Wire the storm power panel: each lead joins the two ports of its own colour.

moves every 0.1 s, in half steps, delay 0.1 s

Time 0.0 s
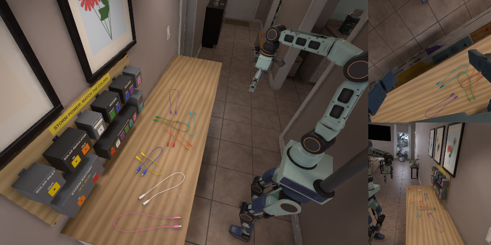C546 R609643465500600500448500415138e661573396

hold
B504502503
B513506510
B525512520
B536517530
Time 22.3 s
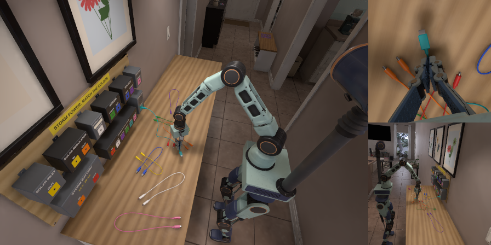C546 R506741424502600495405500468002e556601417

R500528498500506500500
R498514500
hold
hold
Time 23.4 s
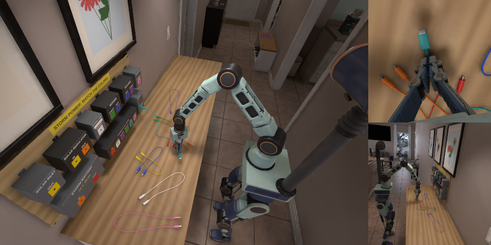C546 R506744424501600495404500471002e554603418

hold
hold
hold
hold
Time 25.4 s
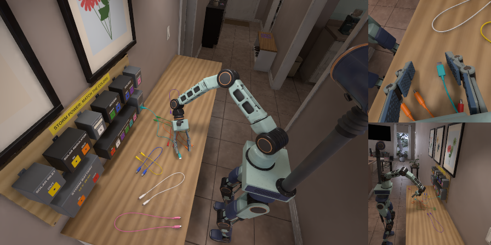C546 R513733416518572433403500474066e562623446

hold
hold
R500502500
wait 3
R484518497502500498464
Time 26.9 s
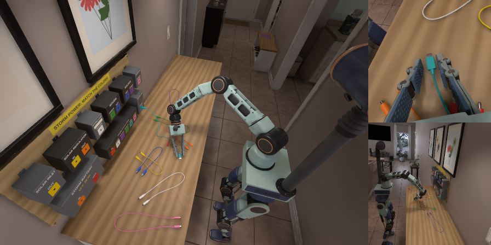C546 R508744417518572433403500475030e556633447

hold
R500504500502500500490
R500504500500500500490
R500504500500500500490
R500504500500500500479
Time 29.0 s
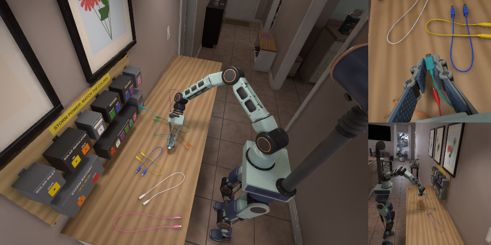C546 R492727425475570433406498533016e570619449

R455472517498552502500
R457474516498552504500
R457474516498552504500
R457474518498552502500
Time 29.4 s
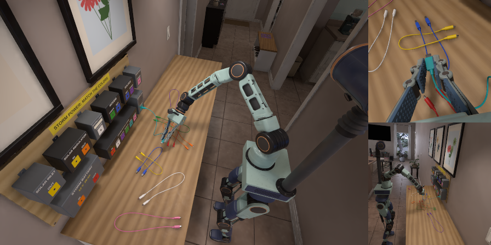C546 R483722428452569446423497564016e575614448

R457474518498552502500
R457476518498552504500
R459476518498552504500
R459476516498552504500
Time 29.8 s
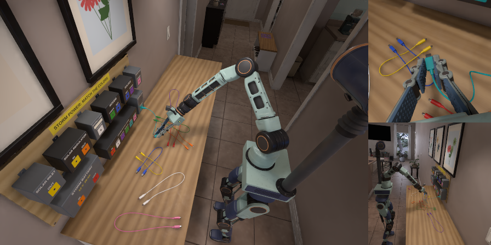C546 R473716432433567468454497589016e581608447

R459476516498552502500
R461476520496552502500e540582566
R461474522496552502500e519590557
R457472522498552504500e488574535
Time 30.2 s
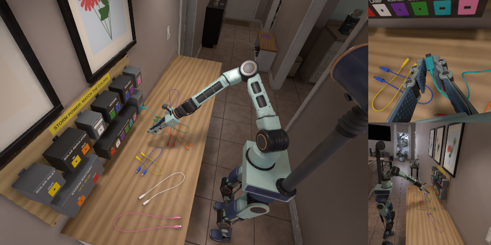C546 R463710436425566498497499600016e589622459

R453478521500546504500e458546508
R445484519500536504500e443526491
R431492522500522502500e437518484
R429498520e441516481
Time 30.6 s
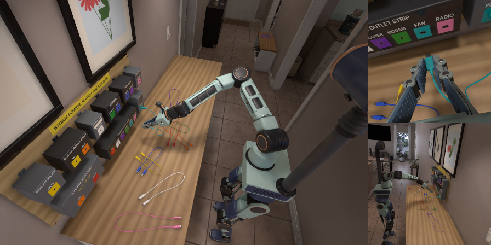C546 R451707440426565518524500597016e578629459

R455500513
R486500503
hold
R500500500
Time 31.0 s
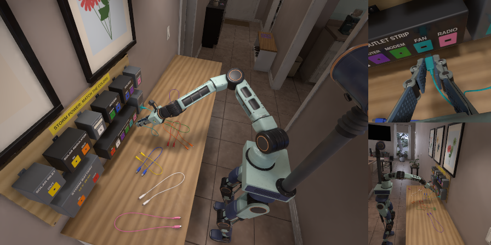C546 R445706442426564519525500597016e574631457

hold
hold
R490502499500500504500
R480502495500498506500
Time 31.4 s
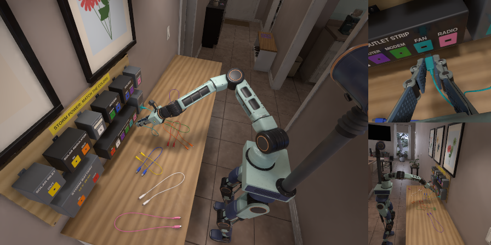C546 R444707442425564519524500597016e573631457

R482502497
R488500499
R490500501500500502500
R490500503
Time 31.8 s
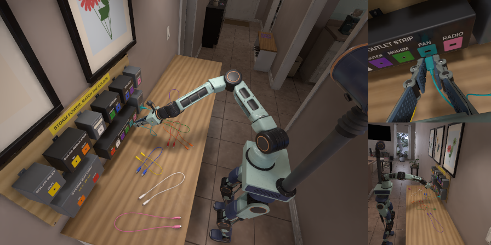C546 R441707441424562518523501597016e572633457

R488500505
R488500505
R488502503
R486500503
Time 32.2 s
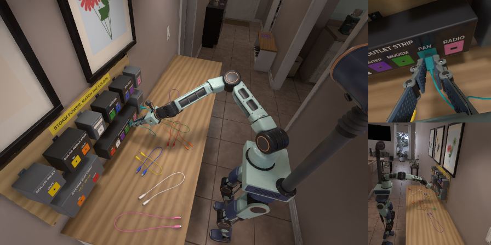C546 R439707442424562518524501597016e570634456

R484500503
R480500505
R476500505
R478502505
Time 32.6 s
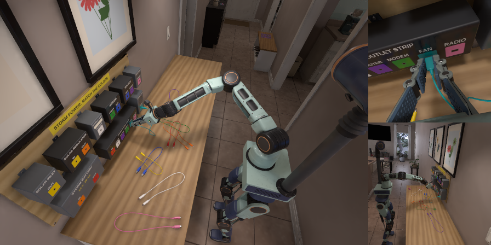C546 R437707442424563518524501597016e568633455

R480502505
hold
hold
R490502503
R498500502502500502514
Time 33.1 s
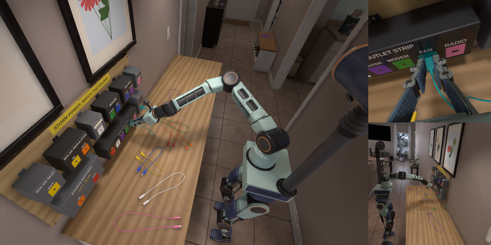C546 R437707442424563518524501597016e568633455

R500500500
R500502500500500502500
hold
R504496500
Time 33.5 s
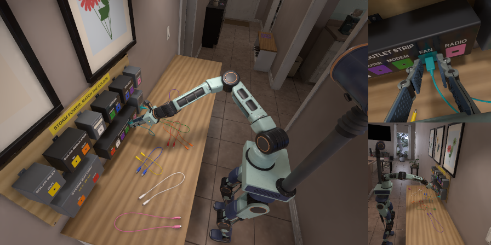C546 R437707442424562518523501597030e568633456

R522484495
R545474489
R571470486502498500500e559468517
R586478491506490500504e573468518
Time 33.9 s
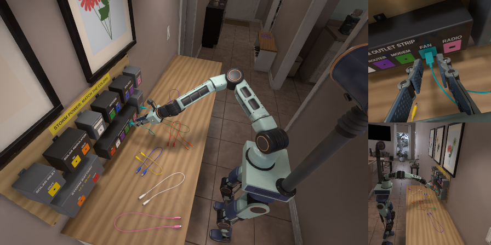C546 R444703441424562518523500597030e573630456

R587498513518474495500e583464515
R582518533530458492500e580460505
R577530546533448488500
R575538550535444484500
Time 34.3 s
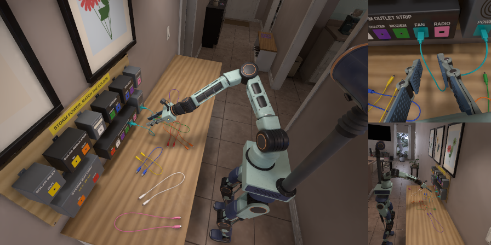C546 R463704445423563510500483599034e590622460

R571538550533444480500
R569536550533446476500
R563526547531448474500e426416398
R561524545526450470500e427450420
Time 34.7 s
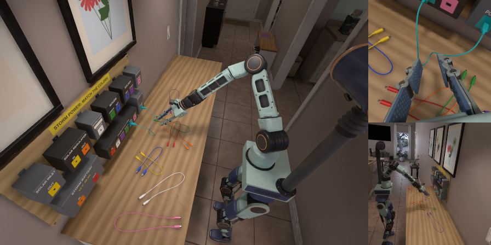C546 R480713457433574495452462579034e587600442

R561528543524452465500e433476442
R558530539524454463500
R554528535522456463500
R550526533518458461500
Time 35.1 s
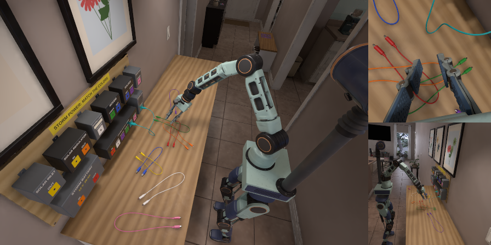C546 R492717465454588490423466554034e577597434

R548526533516460459500
R546528531516462459500
R540530528514466461500
R535534524512468465500
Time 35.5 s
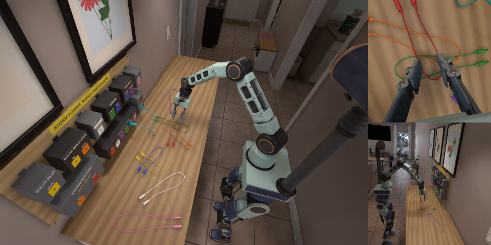C546 R503723473488599492403490521034e563603430

R523550515509480477500
R510560505503492490500
R502540502502498496500
R500514500
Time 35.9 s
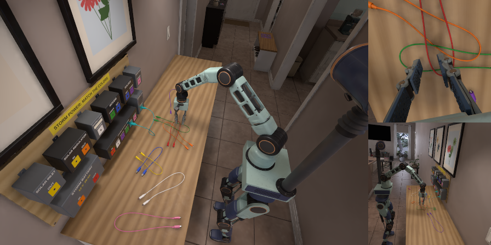C546 R507733476500600495401500512034e557610432

hold
hold
R504522496500500502486
R508544494
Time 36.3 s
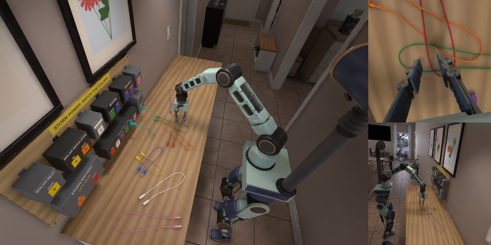C546 R507735475499600495401500512032e557611432

R508548496
R502538498
R500530498
R500520500
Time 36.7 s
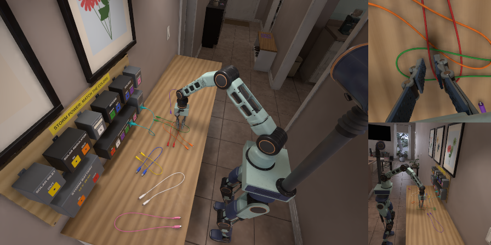C546 R508744474499600495401499512020e555615434

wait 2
R500502500
hold
R500502500498500500480
hold
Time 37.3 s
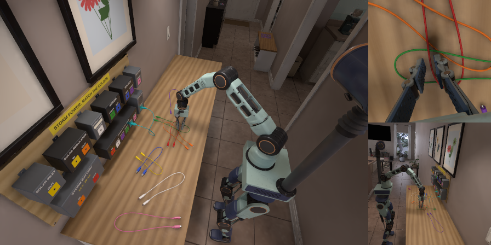C546 R508745474499600495401499512020e555616434

hold
hold
hold
hold
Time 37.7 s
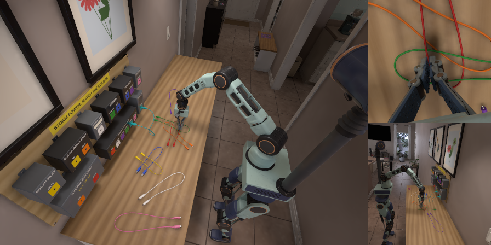C546 R508745474499600494401500512002e555616435

R500496504
R503482516502502500500
R508468530500506500500
R515466553500512500500
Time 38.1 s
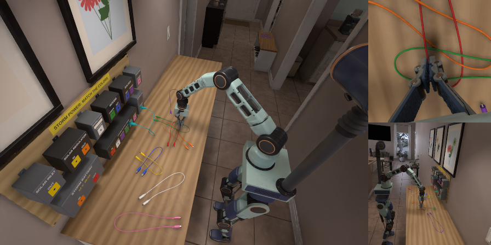C546 R508743477499600495401499513001e556615435

R522474575500518500500
R527484583500520500500
R531490582500520500500
R537494580500518500500
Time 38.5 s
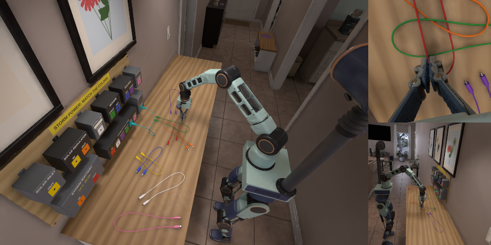C546 R513737493498600495403500526001e560619441

R542498578500518500500
R548500575502520500500
R552502573502520500500
R556502569502520500500e534526538
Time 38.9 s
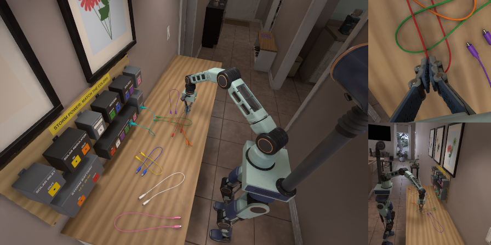C546 R522737508498600495408500538001e563623447

R560500567502520500500e536522534
R564498562502520500500
R565500558500520500500
R569502554500520500500
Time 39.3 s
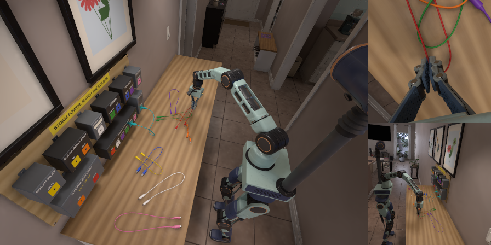C546 R537737524497600496416500554001e572630456

R575500554500522500500
R577500550502520500500
R575502546502520500500
R564508536500518500500
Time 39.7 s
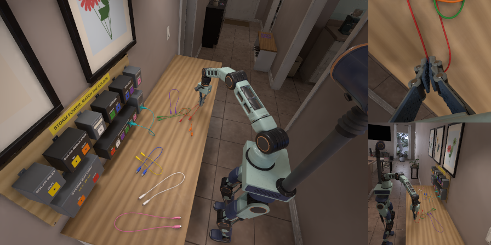C546 R553737536496600497425500566001e580634461

R554514529500514500500
R531528516
R510534505
R502524500
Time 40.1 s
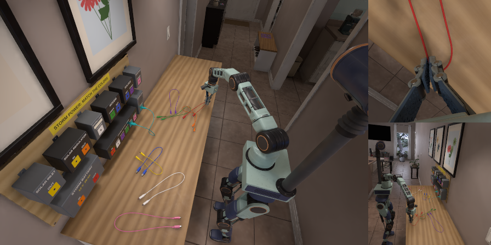C546 R563742541496600496431500572001e584640464

hold
R500500500
hold
R498494498
